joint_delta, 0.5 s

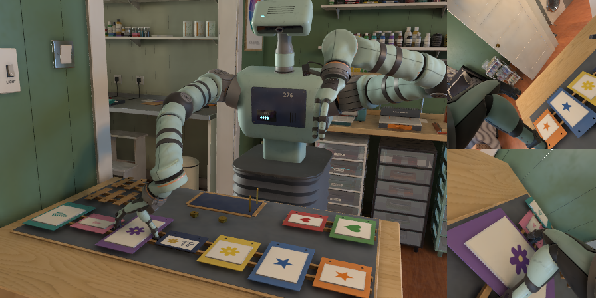R joints 94 22 -116 41 -121 104 -86, 619 -225 797, -9 -3 -100, 1 -100 3, 81, tips 13 -21 97, 18 100 98, 3 100 100. L joints 94 75 -57 112 107 -101 91, 534 216 1098, 0 0 -100, -100 0 0, 81, tips 13 10 103, 18 -89 104, 3 -90 105. Torso joints 211. Base. Camera 1408 353 1267, -89 -38 -24, -39 92 2

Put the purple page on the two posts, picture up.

R518515499528501509503500t500502501i500498501m500499500 B500500500
